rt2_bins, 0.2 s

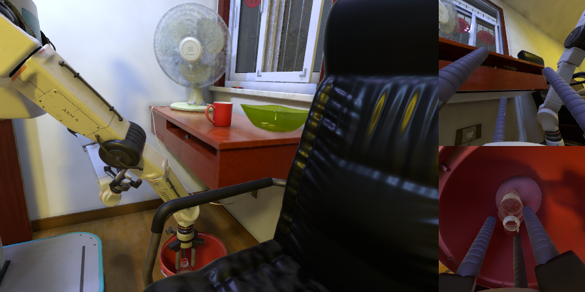R 551 -88 219, 0 0 -100, 18 98 0, 57. L 408 193 577, 45 -42 79, -69 -72 1, 110. Camera 266 -842 947, 46 85 -26, 88 -47 6

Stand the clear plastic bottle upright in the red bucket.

0 129 128 132 128 128 128 131 128 128 128 128 128 128 13
